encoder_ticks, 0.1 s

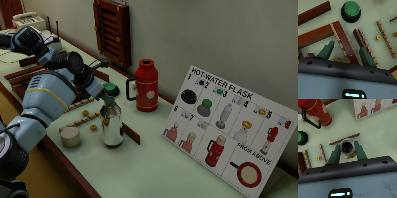R joints 36 76 9 129 -113 84 37, 467 -423 197, 58 -2 -81, -2 -100 1, 39. L joints 88 22 -67 129 -140 98 58, 447 7 124, 51 -29 -81, -49 -87 0, 74. Torso joints 392. Base. Camera 121 -1189 740, 47 70 -54, 83 -56 0
2454,2918,2151,3520,768,3001,2471,39,3044,2296,1288,3511,453,3166,2706,74,392,0,0,2048

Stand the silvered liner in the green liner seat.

2459,2921,2148,3520,771,3002,2472,33,3044,2296,1288,3511,453,3166,2706,74,392,0,0,2048
